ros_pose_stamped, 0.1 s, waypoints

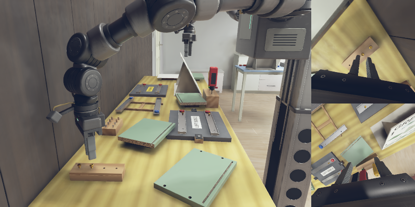R 366 -372 290, 0 0 -100, -25 -97 0, 64. L 612 458 76, 0 0 -100, 64 -77 0, 20. Base. Camera 335 978 396, 16 -94 -30, -99 -17 0
right_pose: {position: {x: 0.3662, y: -0.3723, z: 0.2898}, orientation: {x: 0.992, y: -0.128, z: 0.001, w: 0.001}}
right_gripper: {position: 0.0643}
left_pose: {position: {x: 0.6117, y: 0.4583, z: 0.0756}, orientation: {x: 0.940, y: 0.342, z: -0.002, w: 0.002}}
left_gripper: {position: 0.0196}
base: {forward: 0.0000, left: 0.0000, turn_left: 0.000}

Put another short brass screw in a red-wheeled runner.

right_pose: {position: {x: 0.3655, y: -0.3734, z: 0.2891}, orientation: {x: 0.992, y: -0.128, z: 0.001, w: 0.001}}
left_pose: {position: {x: 0.6129, y: 0.4594, z: 0.0743}, orientation: {x: 0.940, y: 0.341, z: 0.000, w: 0.000}}
base: {forward: 0.0001, left: 0.0000, turn_left: 0.000}
